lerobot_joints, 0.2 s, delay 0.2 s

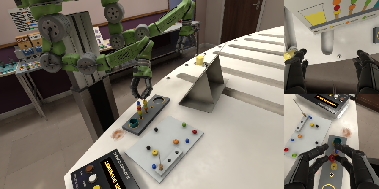R joints -38 -26 90 42 79 157 -54, 427 -86 164, 12 -53 -84, -98 -21 -1, 14, tips 19 -15 146, 18 15 146, -18 16 147, -18 -16 147. L joints 34 -6 93 31 74 -164 114, 447 442 242, 0 0 -100, -28 -96 0, 126, tips 18 74 147, 18 -74 147, -18 -74 147, -18 74 147. Torso joints 836. Base. Camera 881 -604 595, -55 65 -52, 80 58 -14
{"right_j1.pos": -37.7, "right_j2.pos": -26.0, "right_j3.pos": 89.9, "right_j4.pos": 41.6, "right_j5.pos": 79.1, "right_j6.pos": 156.8, "right_j7.pos": -54.1, "right_grip.pos": 11, "right_thumb_x.pos": 18.6, "right_thumb_y.pos": -15.2, "right_thumb_z.pos": 146.3, "right_index_x.pos": 18.4, "right_index_y.pos": 15.1, "right_index_z.pos": 146.2, "right_middle_x.pos": -18.4, "right_middle_y.pos": 16.3, "right_middle_z.pos": 147.1, "right_ring_x.pos": -18.4, "right_ring_y.pos": -16.2, "right_ring_z.pos": 147.3, "left_j1.pos": 33.7, "left_j2.pos": -5.8, "left_j3.pos": 92.9, "left_j4.pos": 31.0, "left_j5.pos": 74.0, "left_j6.pos": -163.6, "left_j7.pos": 114.0, "left_grip.pos": 100, "left_thumb_x.pos": 18.4, "left_thumb_y.pos": 74.0, "left_thumb_z.pos": 146.6, "left_index_x.pos": 18.4, "left_index_y.pos": -74.1, "left_index_z.pos": 146.5, "left_middle_x.pos": -18.4, "left_middle_y.pos": -74.1, "left_middle_z.pos": 146.5, "left_ring_x.pos": -18.4, "left_ring_y.pos": 74.1, "left_ring_z.pos": 146.5, "t1.pos": 835.7, "forward.pos": 0.0, "left.pos": 0.0, "turn_left.pos": 0.0}

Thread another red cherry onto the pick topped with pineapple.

{"right_j1.pos": -38.3, "right_j2.pos": -27.2, "right_j3.pos": 92.5, "right_j4.pos": 39.3, "right_j5.pos": 77.3, "right_j6.pos": 159.1, "right_j7.pos": -54.6, "right_grip.pos": 12, "right_thumb_x.pos": 18.6, "right_thumb_y.pos": -15.3, "right_thumb_z.pos": 146.3, "right_index_x.pos": 18.4, "right_index_y.pos": 15.3, "right_index_z.pos": 146.3, "right_middle_x.pos": -18.4, "right_middle_y.pos": 10.8, "right_middle_z.pos": 145.3, "right_ring_x.pos": -18.4, "right_ring_y.pos": -11.5, "right_ring_z.pos": 145.6, "left_j1.pos": 33.7, "left_j2.pos": -5.9, "left_j3.pos": 92.9, "left_j4.pos": 31.1, "left_j5.pos": 73.9, "left_j6.pos": -163.6, "left_j7.pos": 114.0, "left_grip.pos": 100, "left_thumb_x.pos": 18.4, "left_thumb_y.pos": 74.0, "left_thumb_z.pos": 146.6, "left_index_x.pos": 18.4, "left_index_y.pos": -74.1, "left_index_z.pos": 146.5, "left_middle_x.pos": -18.4, "left_middle_y.pos": -74.1, "left_middle_z.pos": 146.5, "left_ring_x.pos": -18.4, "left_ring_y.pos": 74.1, "left_ring_z.pos": 146.5, "t1.pos": 835.7, "forward.pos": 0.0, "left.pos": -0.1, "turn_left.pos": 0.0}
